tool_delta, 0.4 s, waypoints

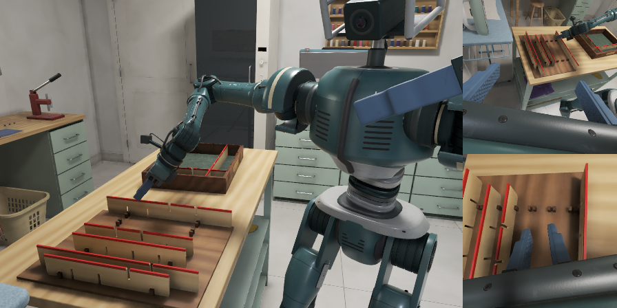R -256 402 857, -65 76 -4, -3 3 100, 24. L 153 50 315, -68 46 57, 64 0 77, 110. Base. Camera 523, 0 31 95, 100 0 0

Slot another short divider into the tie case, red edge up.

R521417532479502522500 L500500500 B500500500
